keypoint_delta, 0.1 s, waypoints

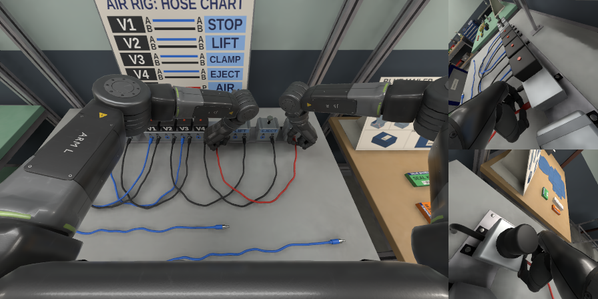R 275 533 396, -19 98 -10, 97 17 -18, 0, tips 16 38 106, 19 53 109, 7 46 62, -10 43 56, -22 42 51. L -27 535 397, 10 99 -2, 99 -10 5, 0, tips 16 -39 106, 19 -55 108, 7 -44 63, -10 -42 56, -22 -41 51. Base. Head 0 54. Camera 1425, 0 82 58, 100 0 0

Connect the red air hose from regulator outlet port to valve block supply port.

R501500498499500499499500499t506523482i506477481m500500500r500500500l500500500 L499498508504499501495500501t505478485i505522484m500500500r500501500l501501501 B500500500 E499500
